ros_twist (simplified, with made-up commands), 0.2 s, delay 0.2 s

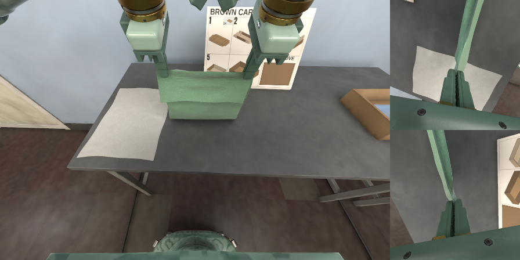R 538 -131 221, 25 1 -97, 97 -1 25, 3. L 541 76 225, 25 0 -97, -97 2 -25, 2. Base. Head 0 54. Camera 237 0 399, 58 0 -81, 0 -100 0

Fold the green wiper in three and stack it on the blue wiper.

right_twist: {linear: {x: -0.010, y: 0.002, z: 0.109}, angular: {x: 0.01, y: -0.09, z: 0.04}}
right_gripper: {position: 0.000}
left_twist: {linear: {x: -0.021, y: 0.004, z: 0.110}, angular: {x: 0.00, y: -0.08, z: 0.07}}
left_gripper: {position: 0.000}
cmd_vel: {linear: {x: 0.000, y: 0.000}, angular: {z: 0.00}}
head: {pan: 0.00, tilt: 0.00}
